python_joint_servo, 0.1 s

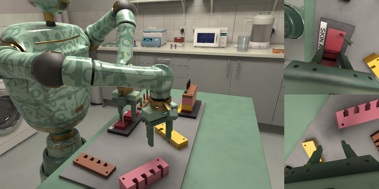R joints 103 17 -108 61 -106 93 -132, 610 -143 75, 0 -1 -100, -57 -82 1, 62. L joints 132 -10 -142 102 142 -41 174, 414 2 42, 0 0 -100, 100 -1 0, 48. Torso joints 305. Base. Camera 781 -664 468, -37 84 -39, 92 39 -3
right.servo_j([1.797, 0.300, -1.889, 1.058, -1.845, 1.623, -2.298])
right.gripper.move(0.062)
left.servo_j([2.303, -0.171, -2.479, 1.781, 2.474, -0.724, 3.030])
left.gripper.move(0.048)
torso.move(0.305)
base.move(0.000, 0.000, 0.000)

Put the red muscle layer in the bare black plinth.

left.servo_j([2.301, -0.173, -2.478, 1.779, 2.476, -0.724, 3.030])
left.gripper.move(0.060)
